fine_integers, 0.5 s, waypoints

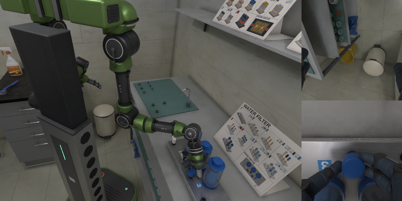R 73 -618 68, 2 2 -100, 63 77 3, 24, tips 0 -20 144, 12 21 145, -12 20 146. L 300 257 165, 41 -17 -90, -51 78 -38, 126, tips 0 75 145, 12 -74 147, -12 -74 147. Base. Camera -538 -682 883, 74 38 -56, 48 -88 4
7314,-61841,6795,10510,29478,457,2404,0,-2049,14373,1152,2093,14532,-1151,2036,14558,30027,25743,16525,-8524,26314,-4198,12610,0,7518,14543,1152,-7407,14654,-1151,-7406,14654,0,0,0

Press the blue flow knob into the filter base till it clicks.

7309,-61862,6689,10529,29502,567,955,0,-391,13798,1151,760,14157,-1152,628,14152,30040,25521,16609,-8516,26313,-4165,12610,0,7519,14542,1152,-7410,14652,-1152,-7410,14652,8,1,2
